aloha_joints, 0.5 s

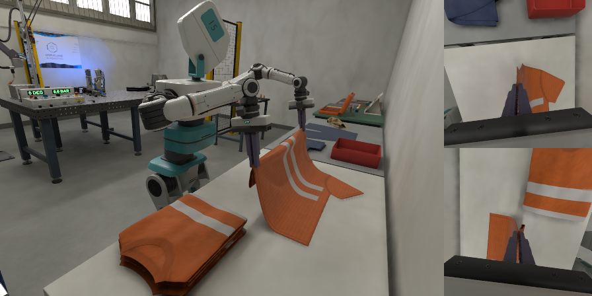R joints 94 48 -78 103 -93 98 -34, 501 -230 1030, 20 0 -98, -98 4 -20, 6. L joints -39 126 34 90 114 -69 -72, 525 402 1030, 22 -1 -98, 98 -3 22, 4. Torso joints 360. Base. Camera 772 -935 1349, -47 82 -34, 86 51 5
[-0.674, 2.199, 0.590, 1.569, 1.986, -1.197, -1.252, 0.03, 1.647, 0.838, -1.353, 1.799, -1.630, 1.711, -0.587, 0.05, 0.360, 0.000, 0.000, 0.000]

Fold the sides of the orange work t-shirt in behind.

[-0.567, 2.093, 0.479, 1.755, 1.894, -1.150, -1.175, 0.00, 1.622, 0.917, -1.392, 1.962, -1.622, 1.667, -0.498, 0.04, 0.356, 0.000, 0.000, 0.000]
